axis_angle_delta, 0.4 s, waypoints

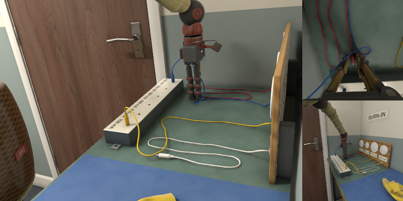R 734 292 22, 0 -1 -100, -37 -93 1, 24. Base. Camera 689 -670 411, -12 91 -39, 99 8 -12

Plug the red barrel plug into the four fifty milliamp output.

position: 0.0 0.0 -0.2; rotation: 0.46 -0.27 0.85 0.4; gripper: 0.0
base: 0.0 0.0 0.0
